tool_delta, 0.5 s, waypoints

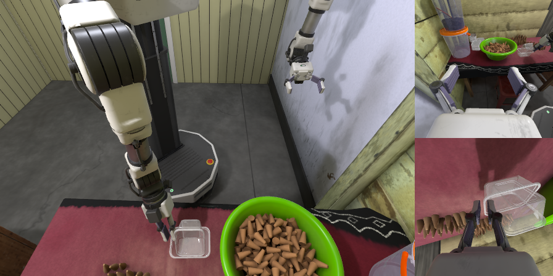R -118 653 220, 23 88 -42, 97 -26 0, 14. L 349 419 628, -9 18 -98, -99 8 11, 96. Camera 712, 0 72 69, 100 1 0

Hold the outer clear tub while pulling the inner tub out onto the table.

R500500500500500500486 L500500500500500500500
